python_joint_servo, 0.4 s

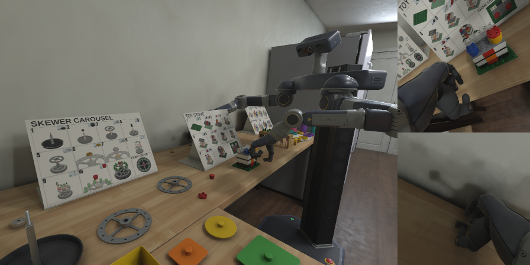R joints 36 83 -105 63 51 -55 99, 687 -285 24, 20 18 -96, 68 -74 0, 14, tips 17 26 106, 17 68 108, 7 44 74, -10 40 66, -21 39 60. L joints 81 83 -99 117 83 -48 -5, 413 229 77, 0 -1 -100, -76 64 0, 14, tips 18 -27 106, 17 -67 108, 7 -43 74, -10 -40 66, -22 -39 60. Torso joints 518. Base. Camera 764 988 373, -10 -97 -21, -100 9 2
right.servo_j([0.627, 1.448, -1.839, 1.096, 0.883, -0.960, 1.727])
right.gripper.move(0.014)
right.move_thumb(0.017, 0.026, 0.106)
right.move_index(0.017, 0.068, 0.108)
right.move_middle(0.007, 0.044, 0.074)
right.move_ring(-0.010, 0.040, 0.066)
right.move_little(-0.021, 0.039, 0.060)
left.servo_j([1.420, 1.448, -1.722, 2.041, 1.448, -0.846, -0.086])
left.gripper.move(0.014)
left.move_thumb(0.018, -0.027, 0.106)
left.move_index(0.017, -0.067, 0.108)
left.move_middle(0.007, -0.043, 0.074)
left.move_ring(-0.010, -0.040, 0.066)
left.move_little(-0.022, -0.039, 0.060)
torso.move(0.518)
base.move(0.000, 0.000, 0.000)

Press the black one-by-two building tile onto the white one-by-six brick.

right.servo_j([0.610, 1.406, -1.868, 1.057, 0.853, -0.918, 1.752])
left.servo_j([1.420, 1.446, -1.725, 2.040, 1.446, -0.845, -0.087])
left.move_thumb(0.018, -0.026, 0.106)
left.move_index(0.018, -0.067, 0.107)
left.move_middle(0.007, -0.044, 0.074)
left.move_little(-0.021, -0.039, 0.060)
torso.move(0.519)
